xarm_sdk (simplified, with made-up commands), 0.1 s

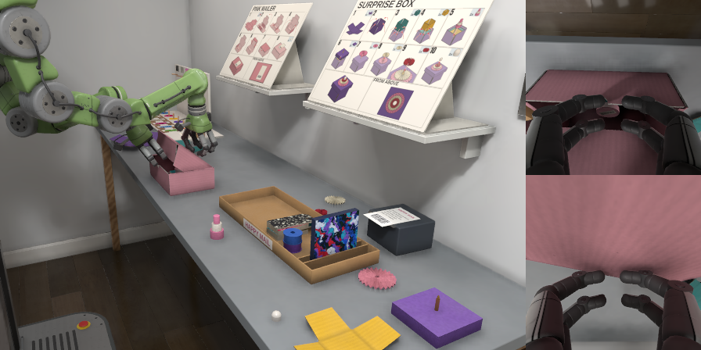R 583 19 91, 9 18 -98, -36 92 14, 18, tips 18 -18 131, 18 16 129, -18 18 130, -18 -18 131. L 442 26 76, 52 -4 -86, 1 100 -4, 20, tips 19 18 130, 18 -18 131, -18 -19 132, -18 19 132. Base. Camera 93 -1421 533, 43 84 -33, 89 -45 1
right.set_servo_cartesian([582.6, 19.4, 91.4, 171.9, 8.6, -159.7])
right.set_gripper_position(120)
right.move_thumb(18.4, -17.8, 131.0)
right.move_index(18.4, 16.0, 128.9)
right.move_middle(-18.4, 17.9, 130.5)
right.move_ring(-18.4, -17.8, 130.9)
left.set_servo_cartesian([441.8, 26.4, 76.4, -177.3, 31.0, -178.9])
left.set_gripper_position(134)
left.move_thumb(18.5, 17.5, 130.2)
left.move_index(18.4, -18.4, 131.0)
left.move_middle(-18.4, -19.0, 131.7)
left.move_ring(-18.4, 18.7, 131.5)
base.move(0.0, 0.0, 0.0)

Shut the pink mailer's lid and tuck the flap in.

right.set_servo_cartesian([576.9, 17.3, 80.5, 176.4, 7.6, -162.6])
right.set_gripper_position(151)
right.move_thumb(18.4, -17.6, 131.0)
right.move_index(18.4, 21.0, 131.9)
right.move_middle(-18.4, 18.6, 130.3)
right.move_ring(-18.4, -17.9, 130.9)
left.set_servo_cartesian([423.9, 28.3, 74.5, -178.4, 27.9, -178.4])
left.set_gripper_position(136)
left.move_thumb(18.4, 18.3, 130.6)
left.move_index(18.4, -18.6, 131.1)
left.move_middle(-18.4, -18.0, 130.5)
left.move_ring(-18.4, 19.4, 131.7)
base.move(-0.2, 0.1, 0.0)
